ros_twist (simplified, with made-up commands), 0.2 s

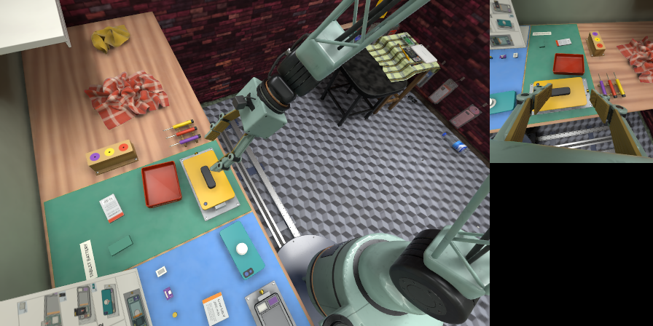R 556 303 135, 12 59 -80, 97 -24 -4, 103. Camera 221 424 750, 38 -27 -89, -44 -89 8

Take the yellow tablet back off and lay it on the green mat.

twist: {linear: {x: -0.109, y: 0.149, z: 0.017}, angular: {x: -0.06, y: -0.13, z: 0.69}}
gripper: {position: 0.103}
